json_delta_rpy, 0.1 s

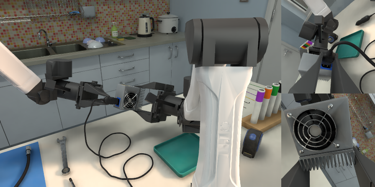R 400 -81 128, 40 91 -8, 41 -10 91, 70. L 312 -18 162, -5 -99 -9, -42 10 -90, 19. Camera -135 -246 412, 87 24 -43, 26 -97 -3

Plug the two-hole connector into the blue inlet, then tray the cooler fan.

{"right": {"grip": 0.79}, "left": {"position": {"x": 1.2, "y": -0.2, "z": -2.1}, "rotation": {"roll": 0.7, "pitch": 0.2, "yaw": 0.1}, "grip": 0.12}}
